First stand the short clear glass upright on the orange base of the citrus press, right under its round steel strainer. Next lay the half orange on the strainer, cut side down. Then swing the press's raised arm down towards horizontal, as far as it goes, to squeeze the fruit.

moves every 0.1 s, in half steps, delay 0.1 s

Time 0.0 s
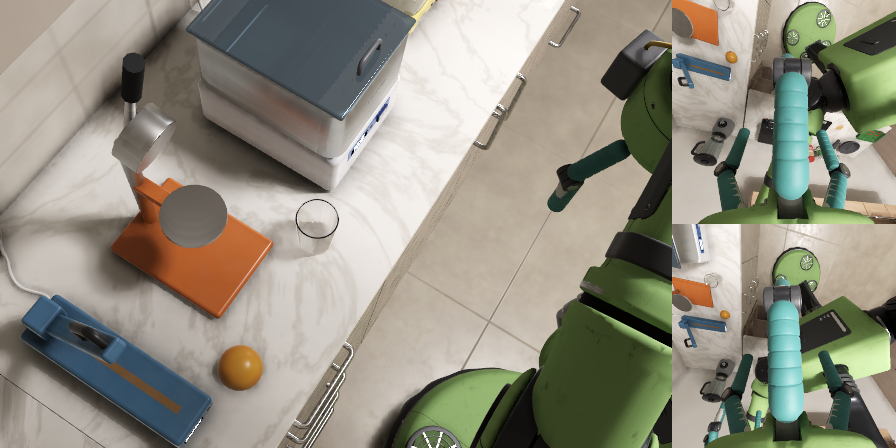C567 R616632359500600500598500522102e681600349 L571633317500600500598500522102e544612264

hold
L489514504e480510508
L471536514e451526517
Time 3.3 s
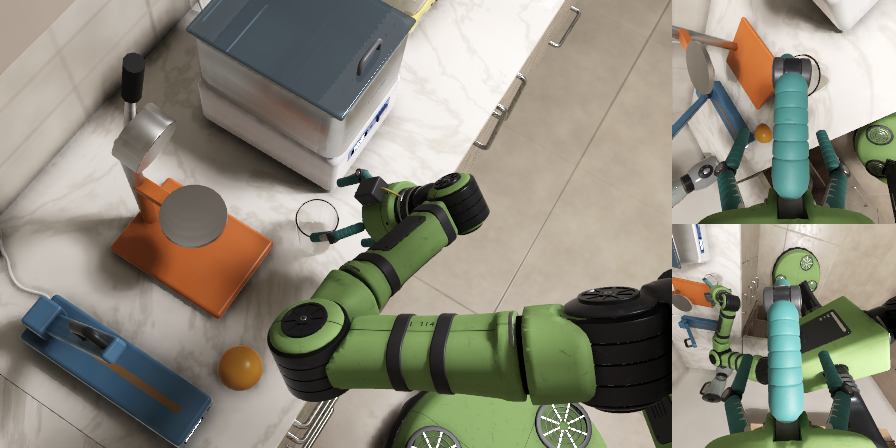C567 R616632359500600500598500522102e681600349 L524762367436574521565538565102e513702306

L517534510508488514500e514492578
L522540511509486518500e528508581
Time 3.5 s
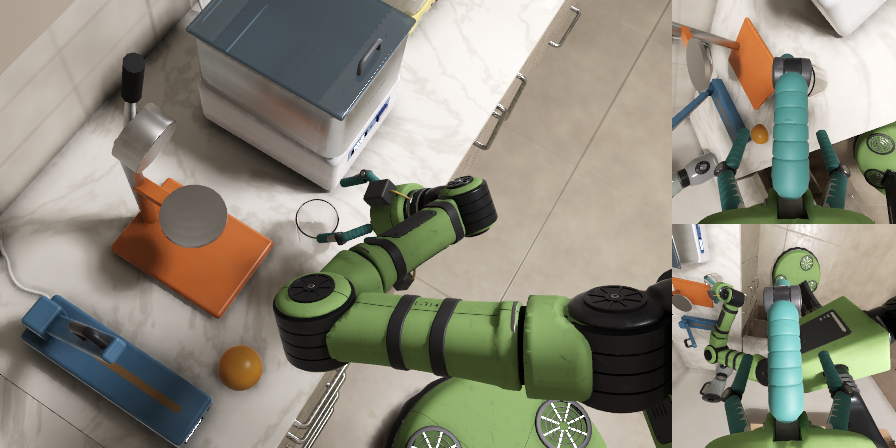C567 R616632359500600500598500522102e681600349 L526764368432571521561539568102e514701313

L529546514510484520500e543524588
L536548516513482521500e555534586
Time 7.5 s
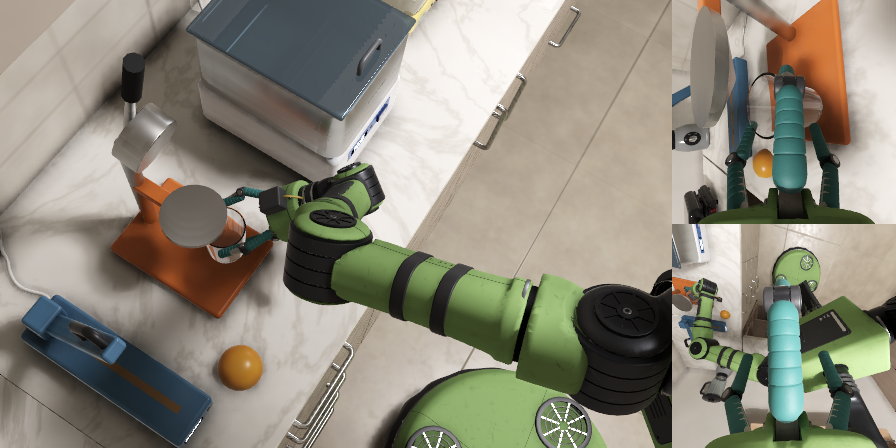C567 R616632359500600500598500522102e681600349 L482777367419558493521541589081e516693325

hold
L500498500
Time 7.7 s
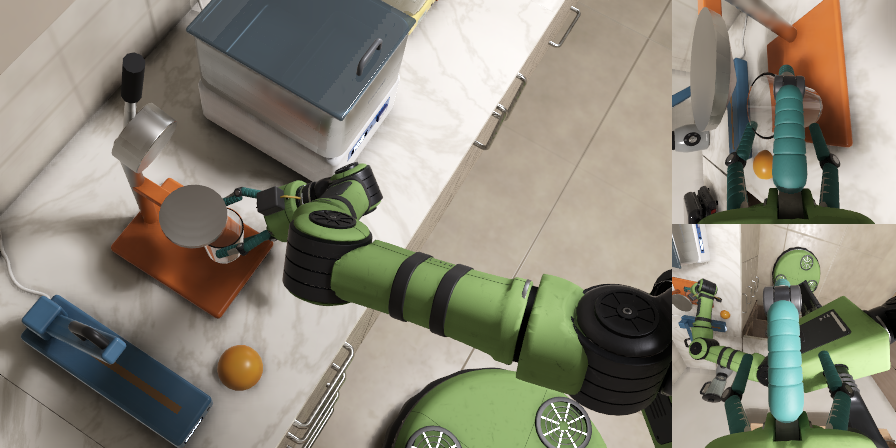C567 R616632359500600500598500522102e681600349 L482777367419558493521541589081e516693325

hold
L488500498
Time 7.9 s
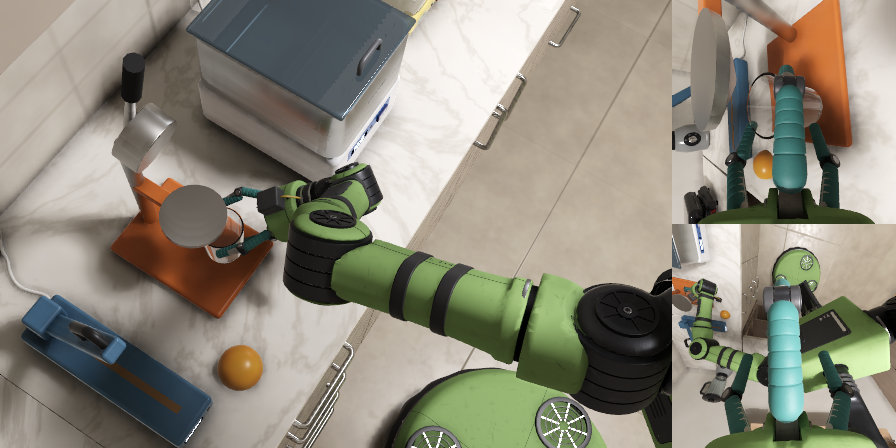C567 R616632359500600500598500522102e681600349 L482777367419558493521541589081e516693325

L475502497
L462504496
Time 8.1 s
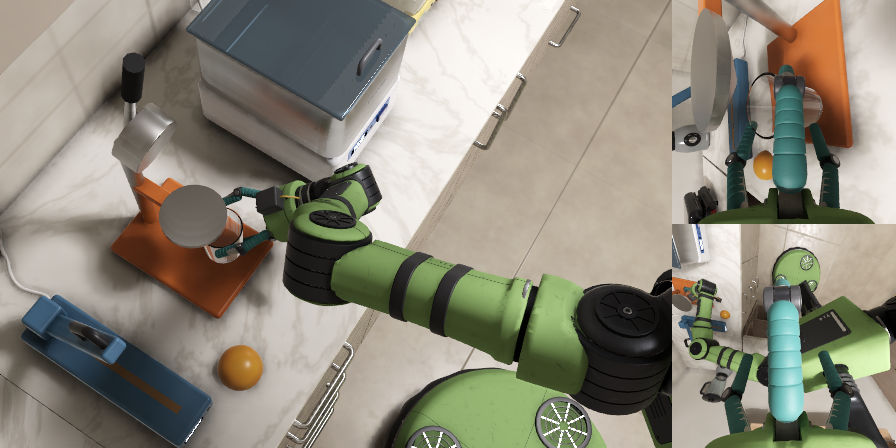C567 R616632359500600500598500522102e681600349 L480777367419557493521541589081e515693325

L457506495
L462510498
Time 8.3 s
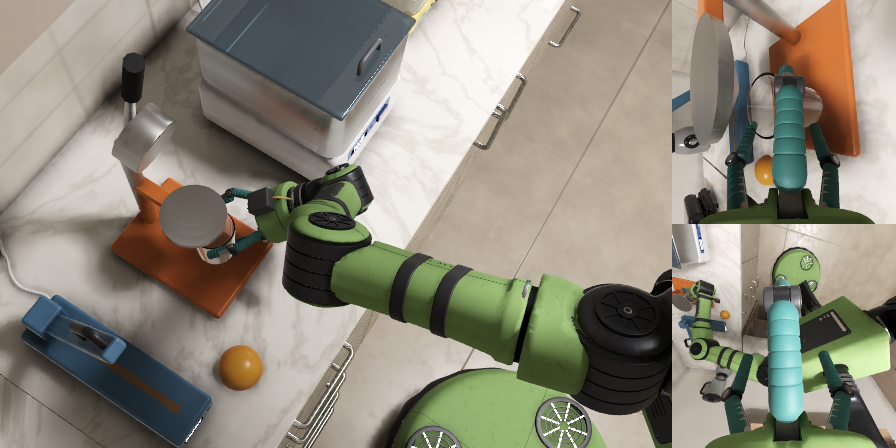C567 R616633359500600500598500522102e681600349 L477778367419558493521541589081e515693325

L475516497
L489514500
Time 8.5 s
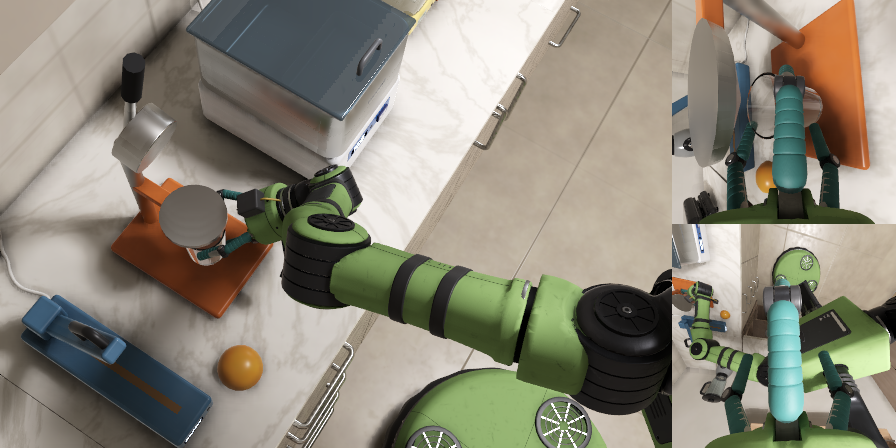C567 R616632359500600500598500522102e681600349 L474779366419558493521541589081e515694325

L498508501
hold
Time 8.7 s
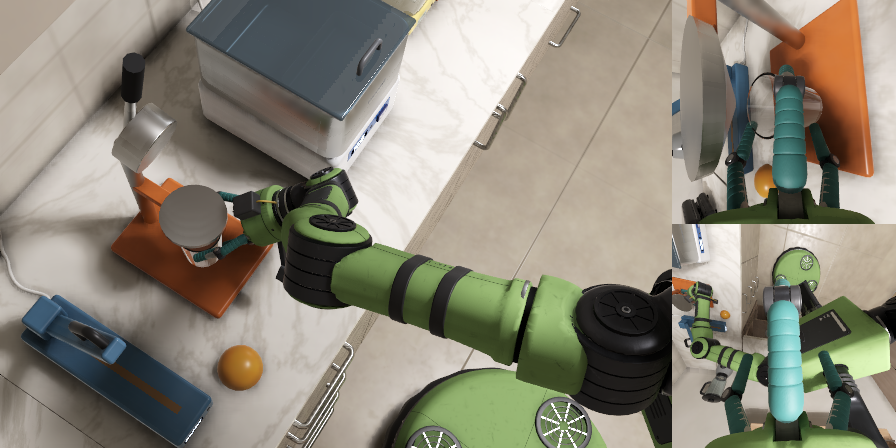C567 R616632359500600500598500522102e681600349 L473780367418557493521541589081e516694325

hold
L500502500
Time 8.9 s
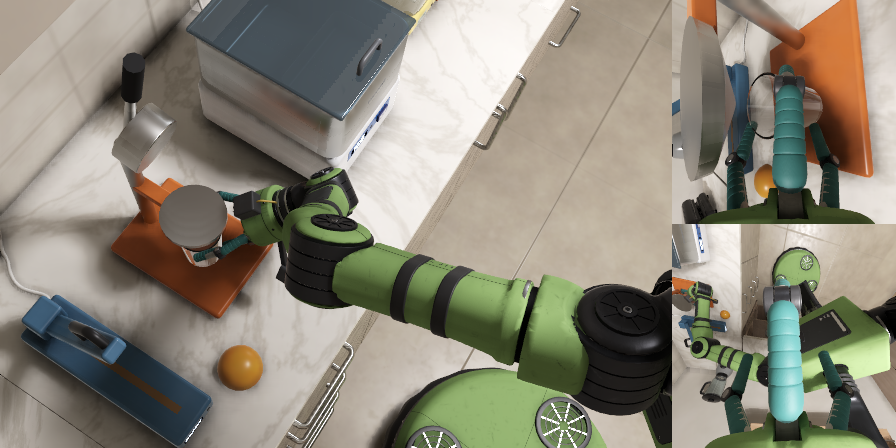C567 R616632359500600500598500522102e681600349 L473780367418557493521541589081e516694325

L500504500500500500521
hold
hold
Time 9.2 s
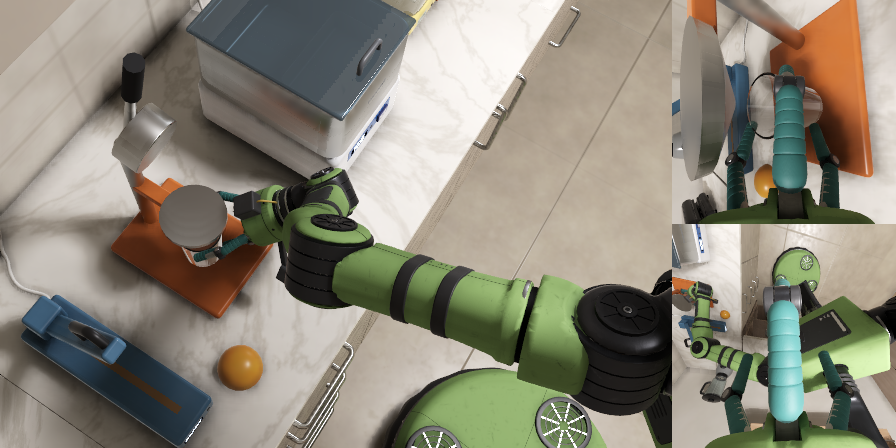C567 R616632359500600500598500522102e681600349 L473780367418557493521541589085e516695325

hold
hold
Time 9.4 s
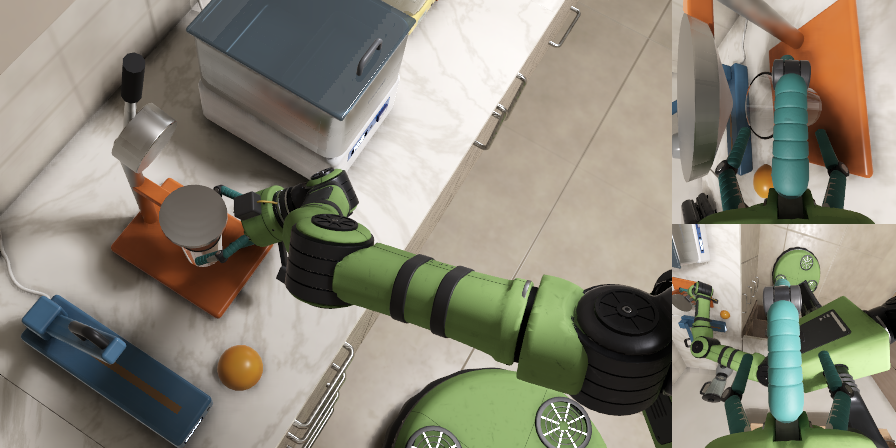C567 R616633359500600500598500522102e681600349 L473780367418557493521541589102e516695325

L515492500
L539482502
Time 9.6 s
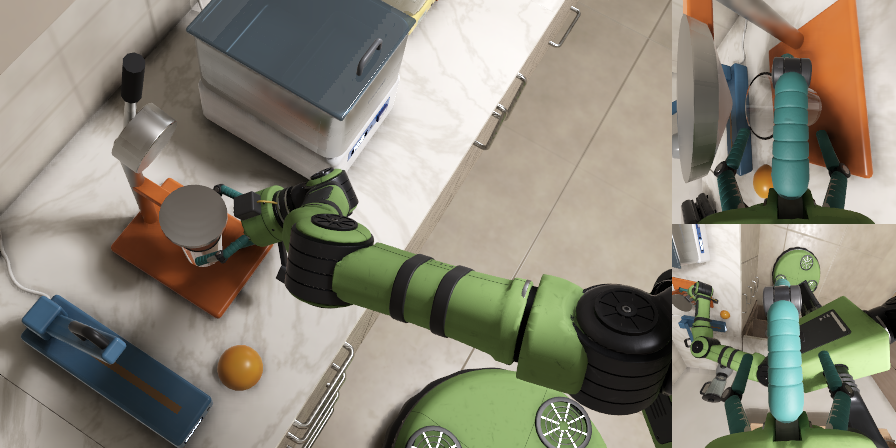C567 R616632359500600500598500522102e681600349 L473780367418557493521541589102e516695325

L569470505
L590462505501500497500
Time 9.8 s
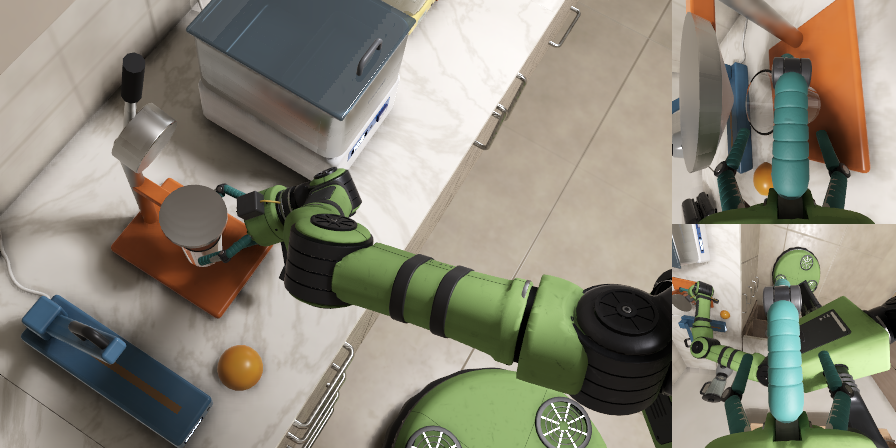C567 R616632359500600500598500522102e681600349 L477779367418557493521541589102e515693325

L585464486505494491500
L566476455510488481500
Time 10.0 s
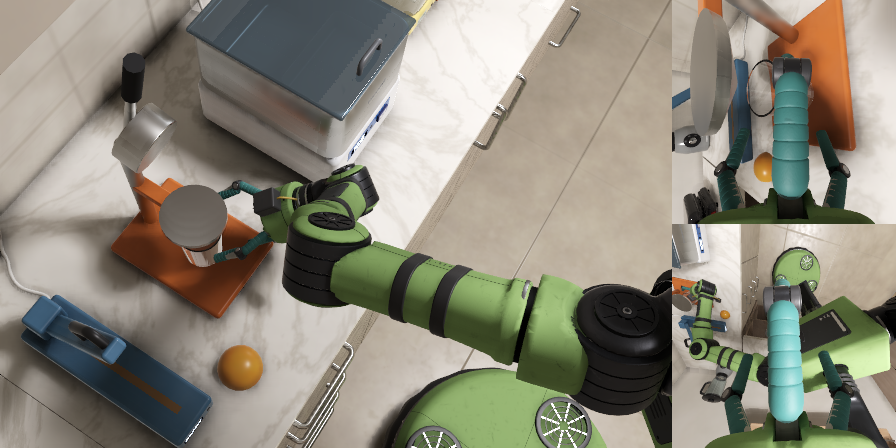C567 R616632359500600500598500522102e681600349 L485776367419558493522541589102e515692325

L531492425514482471500
L505506410518482465500
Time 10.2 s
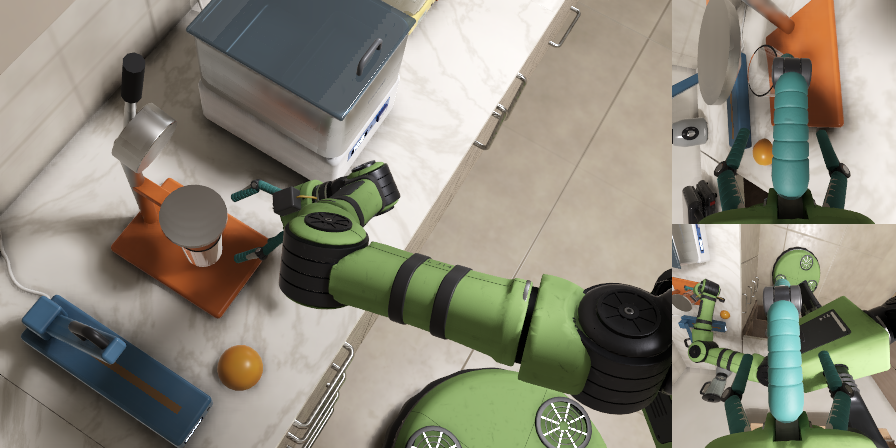C567 R616633359500600499598500522102e681600349 L491773363422563492520537591102e512689319

L488514406519480462500
L485518407519480462500
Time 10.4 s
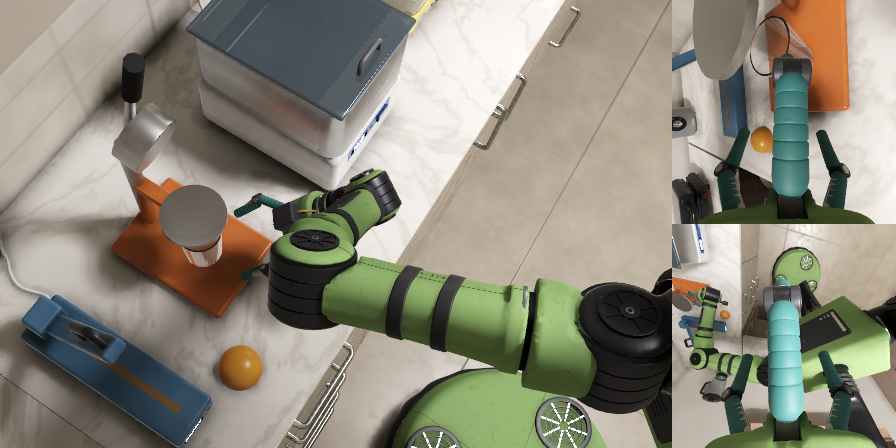C567 R616633359500600499598500522102e681600349 L491774356430571492519529594102e509686310

L487516413518480463500
L488514416518480463500
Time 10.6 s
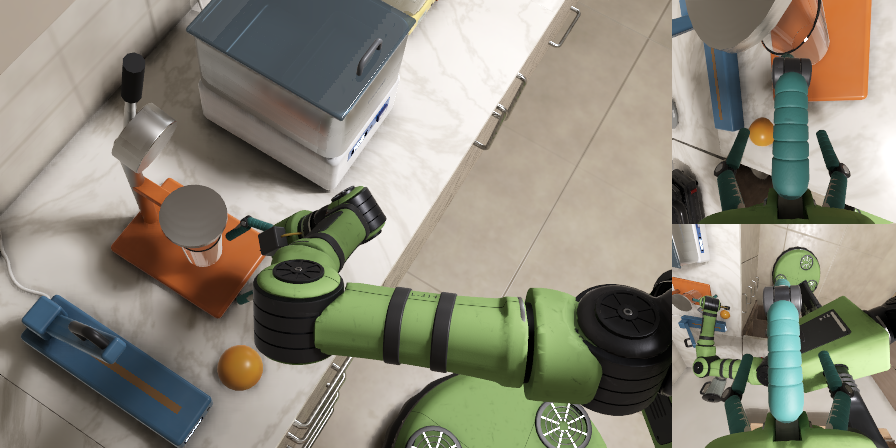C567 R616632359500600500598500522102e681600349 L489776348439579492516522596102e507683301

L490512420518480465500
L492510421518480465500
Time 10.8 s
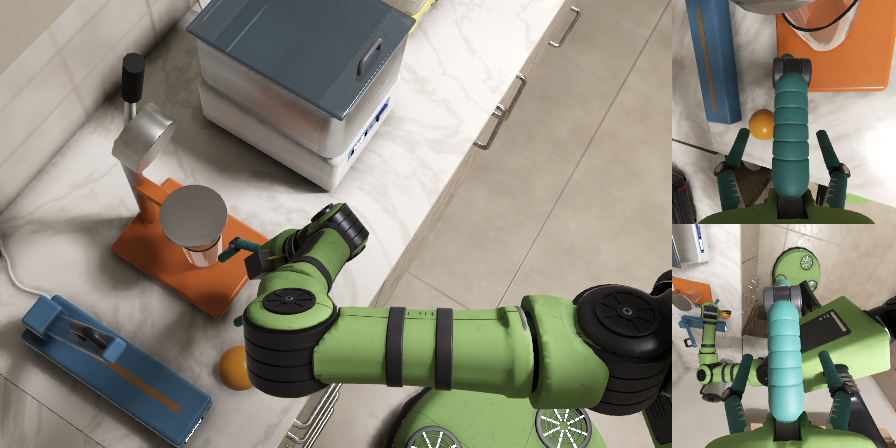C567 R616632359500600500598500522102e681600349 L488777341448585493513516598102e506679293

L493510423518482463500
L497508426518482463500
